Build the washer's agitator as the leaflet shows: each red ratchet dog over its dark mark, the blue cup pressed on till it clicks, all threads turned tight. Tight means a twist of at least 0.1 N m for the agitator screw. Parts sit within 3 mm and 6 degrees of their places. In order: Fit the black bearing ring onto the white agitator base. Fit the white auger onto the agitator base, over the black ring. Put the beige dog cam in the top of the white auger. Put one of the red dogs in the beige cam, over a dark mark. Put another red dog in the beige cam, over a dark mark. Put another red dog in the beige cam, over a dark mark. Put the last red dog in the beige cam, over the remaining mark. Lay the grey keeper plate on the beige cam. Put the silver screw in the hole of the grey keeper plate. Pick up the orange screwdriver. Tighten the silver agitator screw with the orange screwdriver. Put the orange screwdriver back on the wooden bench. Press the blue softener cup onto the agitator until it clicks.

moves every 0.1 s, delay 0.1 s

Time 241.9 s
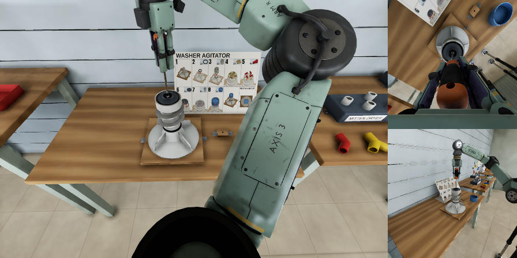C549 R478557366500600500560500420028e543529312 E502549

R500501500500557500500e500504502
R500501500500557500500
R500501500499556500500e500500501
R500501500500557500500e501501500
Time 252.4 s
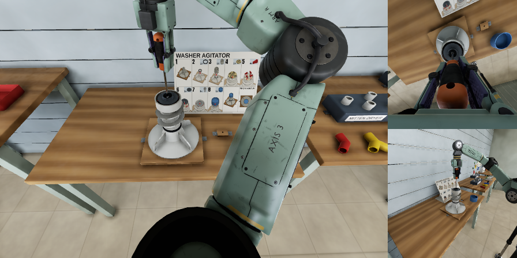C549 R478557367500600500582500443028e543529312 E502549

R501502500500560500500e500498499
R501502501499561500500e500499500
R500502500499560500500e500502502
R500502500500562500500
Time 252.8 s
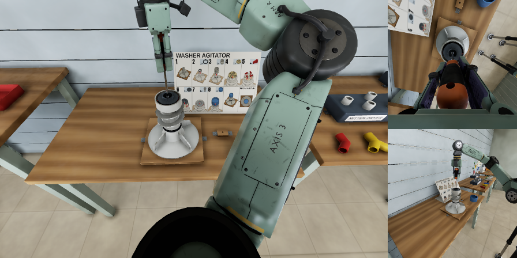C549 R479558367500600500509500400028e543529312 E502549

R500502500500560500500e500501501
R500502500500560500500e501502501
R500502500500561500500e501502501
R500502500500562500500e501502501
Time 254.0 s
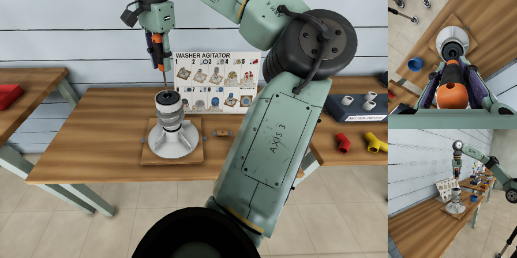C549 R478558366500600500445500583028e543529312 E502549

R499502501500537500500
hold
hold
hold
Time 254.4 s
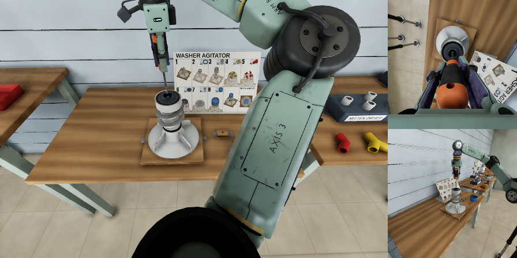C549 R478558366500600500474500597028e543527311 E502549

R500499500
R500497500501496500500
R500496500500476500500
R500497500500453500500
R500500501500442500500
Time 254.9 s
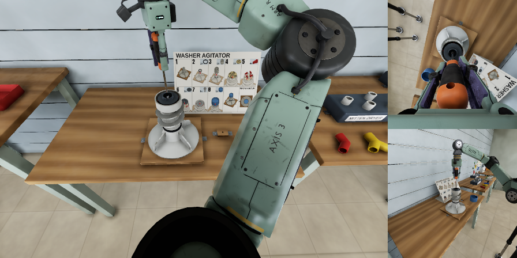C549 R478557366500600500443500582028e543531314 E502549

R500501500500441500500e499517511
R500500500500439500500e498513509
R500500500500439500500e499508505
R500500500500440500500e499502502
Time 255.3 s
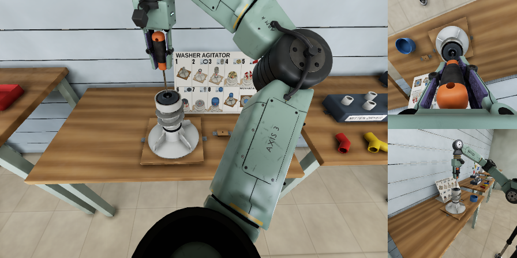C549 R478557366500600500400500509028e542537317 E502549

R501500500500440500500e500500500
R501499500500441500500e500500500
R500500501500440500500e500500500
R499500501500439500500e499499500
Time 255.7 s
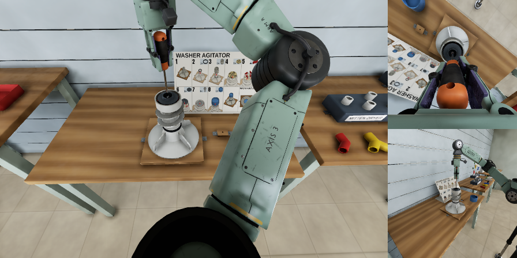C549 R479557366500600500431500428028e542537317 E502549

R500500500500441500500e500500500
R500500500501441500500e500500500
R500500500501440500500e500500500
R500500500500440500500e500499500
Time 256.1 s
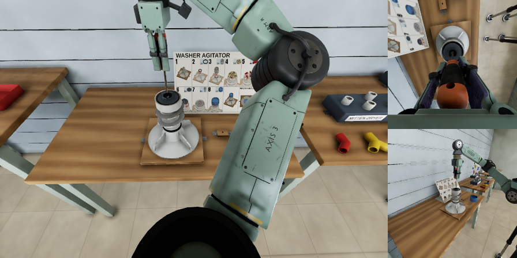C549 R479557367500600500511500401028e542537317 E502549

R500499500500441500500e499498500
R500500500500440500500e500500500
R499500500500439500500e499500500
R499500500500441500500e499499500
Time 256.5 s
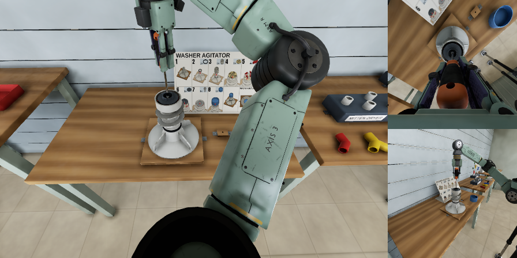C549 R478557367500600500584500446028e542537317 E502549

R500499500500441500500e500500500
R500499500500439500500e500500500
R500500499500443500500e500500500
R500503499500464500500
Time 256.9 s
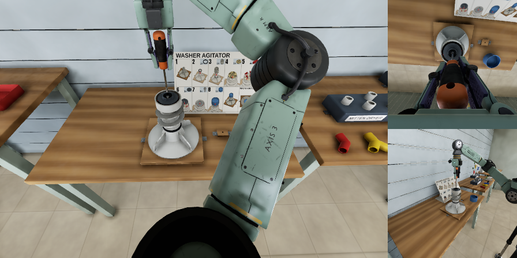C549 R478557366500600500596500528028e542537318 E502549

R500505500500491500500
R500504501500522500500e502495496
R500502501500547500500e502486491
R501502500500559500500e503483488
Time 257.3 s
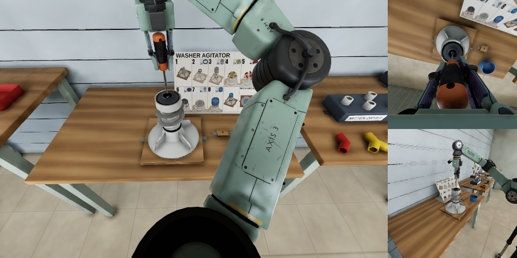C549 R478558367500600500600500507028e543535316 E502549

R500502500500561499500
R500502501500560499500e499484489
R500502501499561500500e500492494
R501502500500562500500e501498498
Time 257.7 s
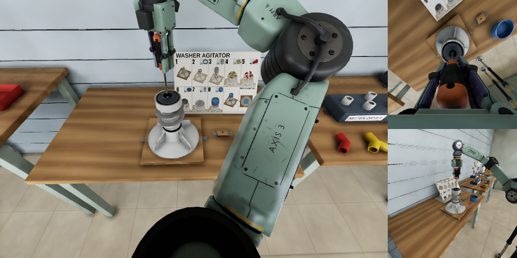C549 R478558367500600500569500427028e543529312 E502549

R500502500500561500500e501500500
R500502500499562500500e501502501
R500502500499562500500
R500502500500561500500e501502500
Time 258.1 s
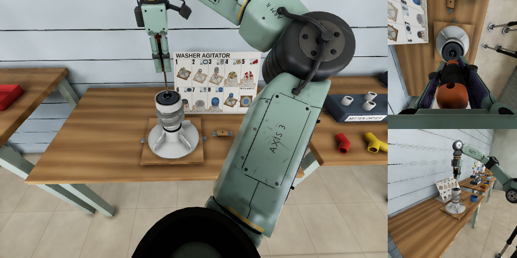C549 R479558366500600500488500401028e543529312 E502549

R500503500500561500500
R500503500499562500500e501503501
R500503500500561501500e502504502
R500503500500561500500e501502500
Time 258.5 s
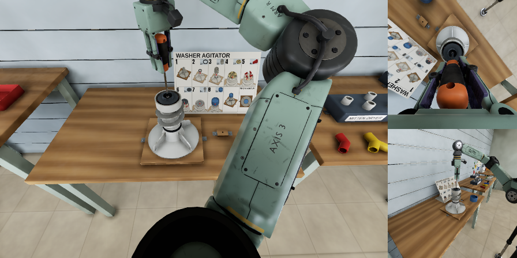C549 R479558366500600500416500446028e543529312 E502549

R500503500500562500500e501503501
R499503500500561500500
R500503501500560501500e501501501
R500503501500561501500e501503502
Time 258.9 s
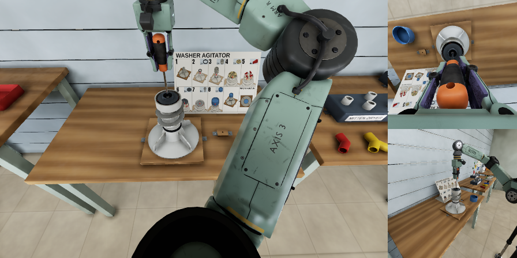C549 R479558366500600500405500532028e543529312 E502549

R499503501500561500500e501502501
R499503500500562500500e501502501
R500503500500556500500
R500503501500537500500
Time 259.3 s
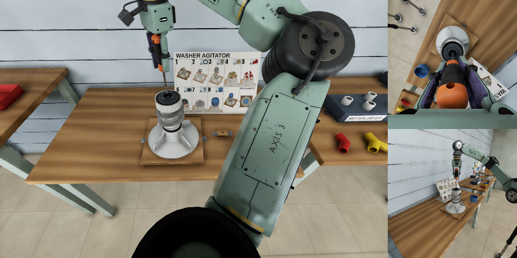C549 R478558366500600500462500592028e543529312 E502549

R500503501500515500500
hold
hold
R500500501
R500497501500497500500
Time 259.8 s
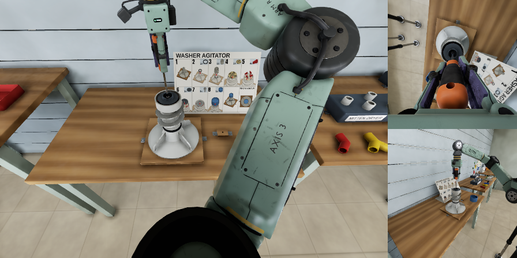C549 R478558366500600500474500596028e543528311 E502549

R500497500500476500500
R500498500501453500500
R500500500501442500500
R500500500500440500500e499518512
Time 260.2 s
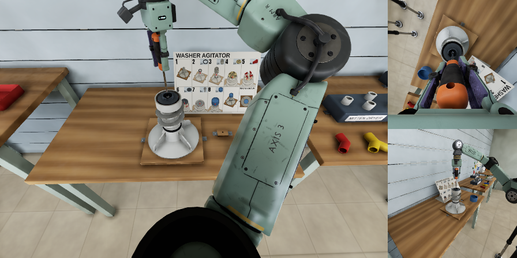C549 R478557366500600500435500576028e543534315 E502549

R500500500500439500500e498513509
R500500500500439499500e498506505
R500500500500441499500e499501501
R501500500500440500500e500500500
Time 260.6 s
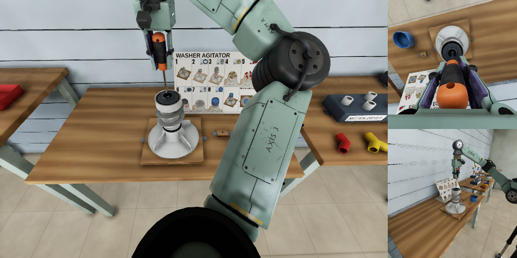C549 R478557366500600500400500497028e542537317 E502549

R501500501500440500500e500500500
R500499501500440500500e499500500
R500499500500441500500e499499500
R500500500500441500500e500499500
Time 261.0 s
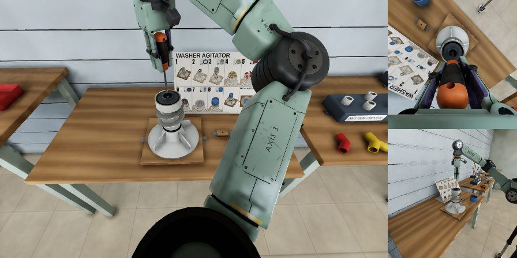C549 R479557366500600500438500421028e542537317 E502549

R500500500500439500500e500499500
R500500500500440500500e500500500
R500500500500439500500e499500500
R499500500500439500500e499500500
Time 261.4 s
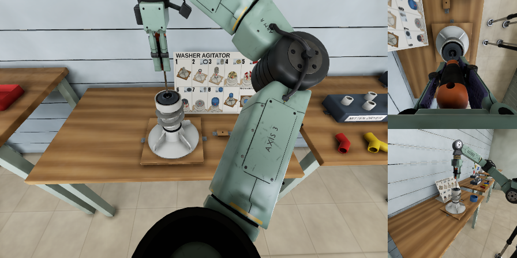C549 R479557366500600500523500403028e542537318 E502549

R499500500500441500500e500500500
R500499500500440500500e500499500
R500500500500439500500e500500500
R500500500500439500500e500500500
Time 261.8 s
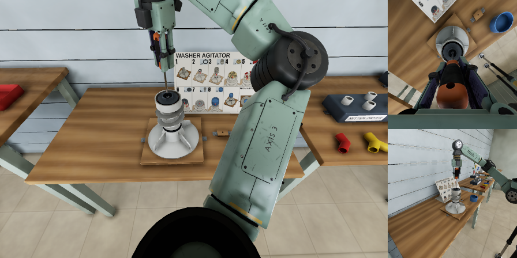C549 R478557367500600500589500455028e542537318 E502549

R499500500500441500500e500500500
R499500500500444500500e500501500
R500503500500465500500
R500505500500491500500
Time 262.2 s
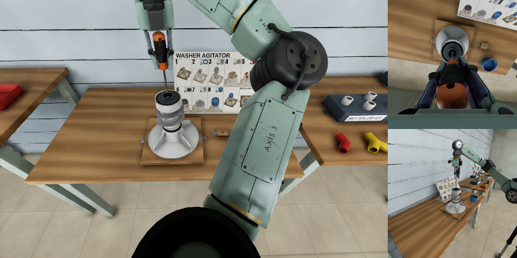C549 R478557367500600500594500535028e542538318 E502549

R501504500500522500500e503494495
R501503500500547500500e503486490
R501503501500558500500e503483488
R500503501500561499500
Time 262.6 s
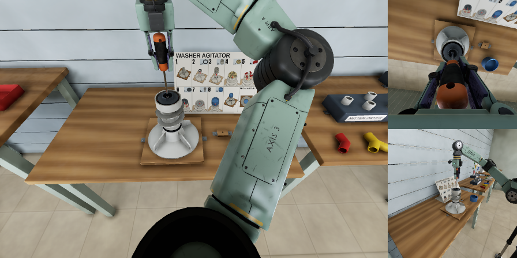C549 R478558367499600500600501495028e543533315 E502549

R500503501500561499500e500484489
R500503500500562500500e500492494
R501503500500561500500e501499499
R501503501499561500500e500500500
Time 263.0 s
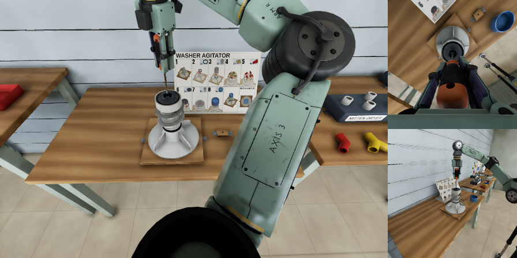C549 R478558367500600501569501427028e543529312 E502549

R500503500499560500500e500499499
R500503500500562500500e500499499
R500503500500562500500e501501501
R500503500499563500500
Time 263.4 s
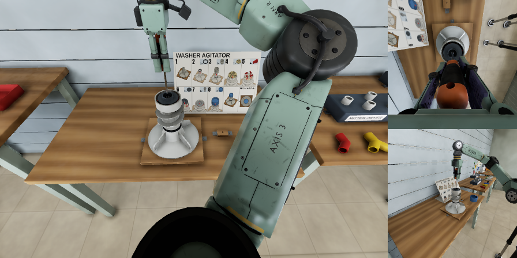C549 R479558366500600501477501403028e543529312 E502549

R500503500500562500500e501502501
R500503500500561500500e502507503
R500503500500562501500
R500503500500561501500e502500499
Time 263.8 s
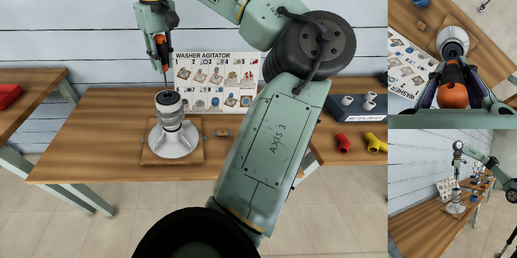C549 R479558366500600500410500456028e543529312 E502549

R499503500500562500500e501502500
R499503501500561500500e500504503
R500503501500562501500
R500503500500561501500e502500499
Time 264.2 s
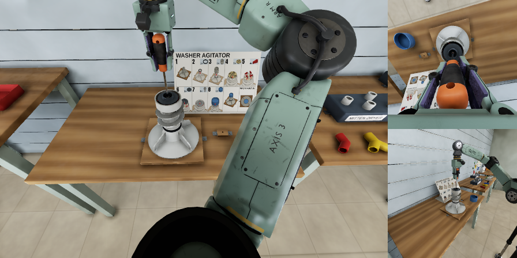C549 R478558366501600500409501541028e543529312 E502549

R499503500500562500500e502505502
R499503501500558500500
R500503501500537500500e501500499
R500503501500515500500
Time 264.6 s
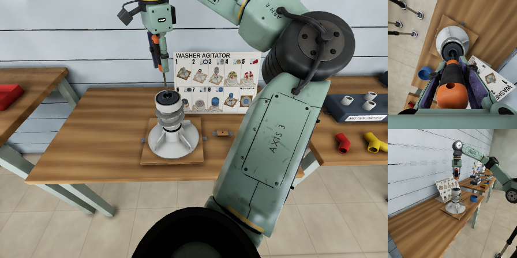C549 R478558366500600500462500592028e543529312 E502549

hold
hold
R500500500
R500498500501496500500
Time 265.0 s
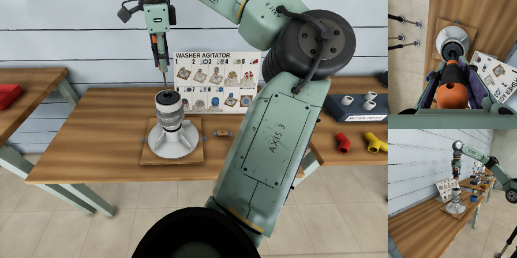C549 R478558366500600500474500596028e543529312 E502549

R500497500501476500500
R500498500500454500500e500513509
R500499500500443500500
R500500500500440500500e499517511
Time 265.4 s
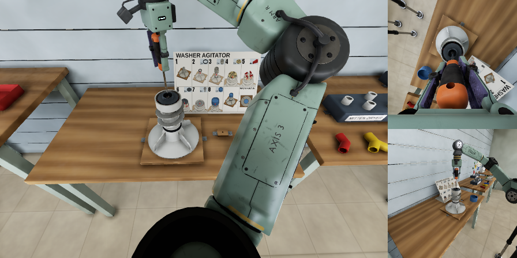C549 R478557366500600500434500575028e543534315 E502549

R501500500500440500500e498514510
R501500500500440499500e498506505
R500500500500441499500e498501502
R500500500500440500500e499500501
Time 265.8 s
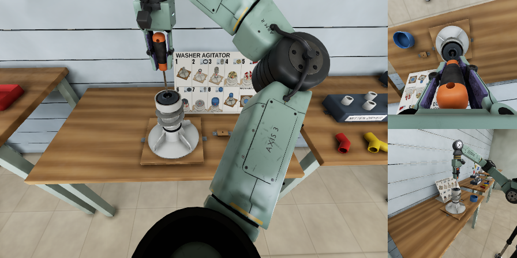C549 R479557366500600500400500497028e542537317 E502549

R500500501500441500500e500500500
R500500501500441500500e500499500
R500500500500439500500e500499500
R500500500500439500500e500500500
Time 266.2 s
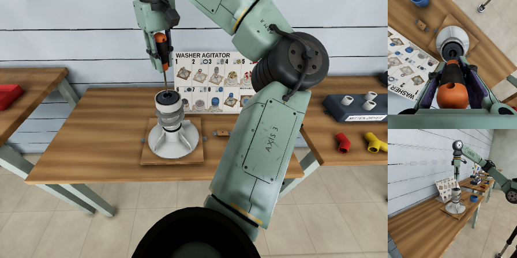C549 R479557366500600500438500422028e543537318 E502549

R500500501500439500500e499500500
R500499501500440500500e499500500
R500499500500440500500e500499500
R500500500500439500500e500500500
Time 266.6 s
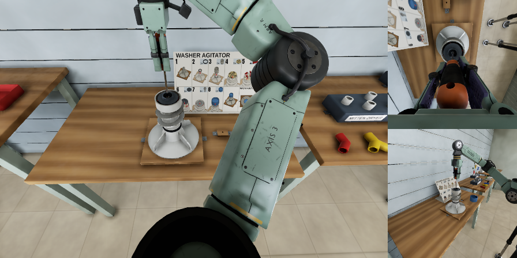C549 R479557367500600500522500402028e542537318 E502549

R500500500500440500500e500500500
R499500500500439500500e500500500
R499499500500440500500e499499500
R500500500500441500500e500500500
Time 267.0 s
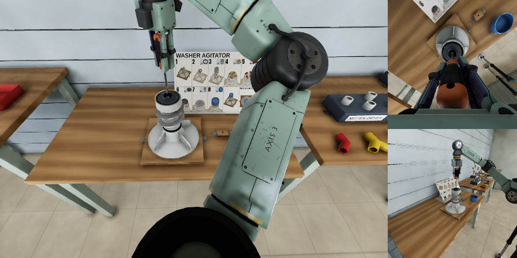C549 R478557367500600500589500455028e542537318 E502549

R500500500500440500500e501500499
R500500499500444500500e500500500
R500503499500464500500
R500505500500491500500
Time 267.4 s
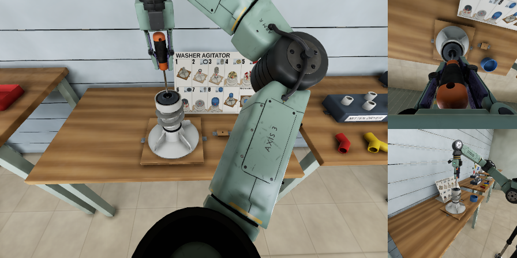C549 R478557367500600500596500528028e542537318 E502549

R500504500500522500500e503494495
R500503501500547499500e503486490
R500503501500558499500e502484489
R501503501500561499500e501483488
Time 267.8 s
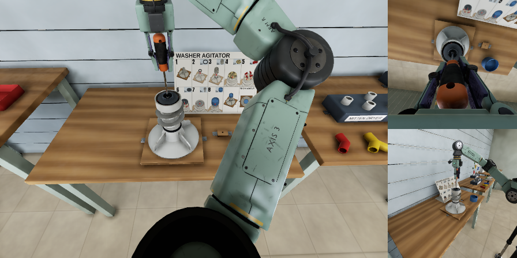C549 R478558367500600500600500496028e543534315 E502549

R501503500500562500500e501482487
R501503500500562500500e501492494
R500503500499562499500
R500503501499561499500e498500501
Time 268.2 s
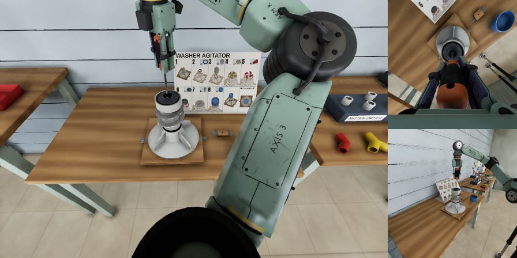C549 R478558367500600501560501420028e543529312 E502549

R500503500499562500500e501502500
R501503500500562500500e502502500
R500503500500560500500e502503501
R500503500500562500500
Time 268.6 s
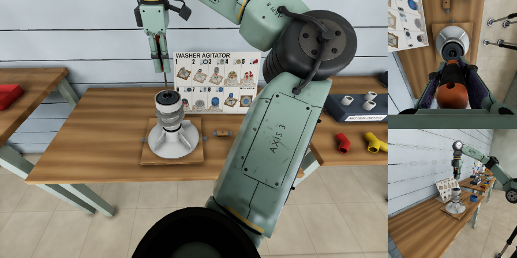C549 R479558367500600500488500401028e543529312 E502549

R500503500500560500500e501502500
R500503500500561500500
R500503500500560500500e501502501
R500503500500561501500e502504502
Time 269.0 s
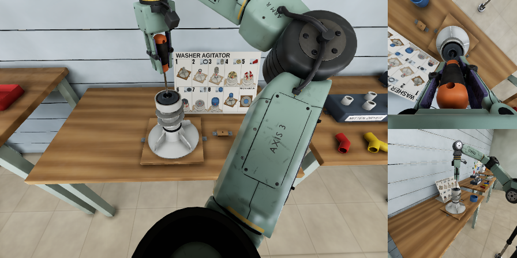C549 R479558366501600500410501456028e543528312 E502549

R500503500500561501500e502501500
R499503500500561500500e501502501
R499503500500561500500
R499503501500562500500e501502500
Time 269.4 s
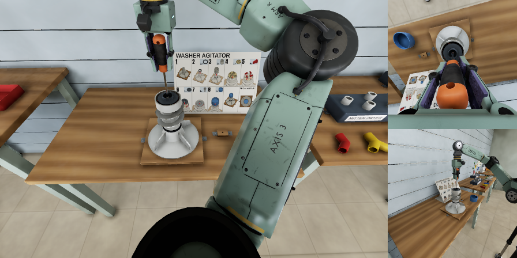C549 R478558366501600500409500541028e543529312 E502549

R500503501500562501500e502504501
R500503501500556500500e502503501
R500503501500537500500
R500503501500515500500
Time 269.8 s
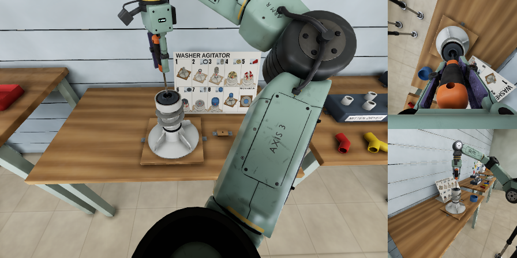C549 R478558366500600500468500595028e543529312 E502549

hold
hold
R500500500
R500498500501497500500
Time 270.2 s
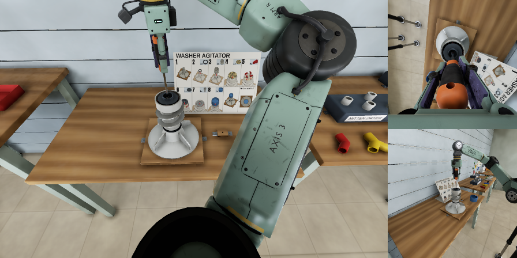C549 R478558366500600499474500596028e543529312 E502549

R500497500501476500500
R500498500500454500500
R500500500500442500500e499517512
R500500500500440500500
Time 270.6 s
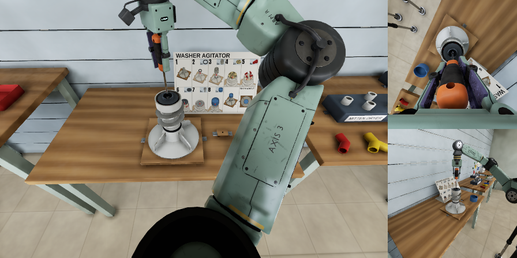C549 R478558366500600500427500568028e543534315 E502549

R500499500500439500500e498514509
R500500500500440499500e498507505
R500500500500439499500e499502501
R500500500500440500500e500500500
